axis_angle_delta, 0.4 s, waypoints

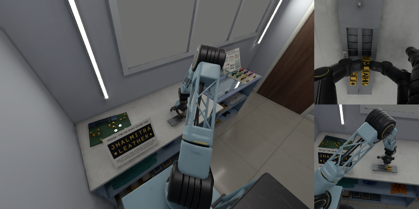R 581 -435 838, 2 -1 -100, 100 4 2, 8, tips 0 -17 158, 30 94 176, 0 14 160, -30 95 176. Base. Camera 11 160 1731, 62 -37 -69, -52 -86 0

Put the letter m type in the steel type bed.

position: 0.0 0.0 0.0; gripper: 1.0; thumb: 0.0 -0.1 0.0; index: 0.0 0.1 0.0; middle: 0.0 0.1 0.0; ring: 0.0 0.1 0.0
base: 0.0 0.0 0.0
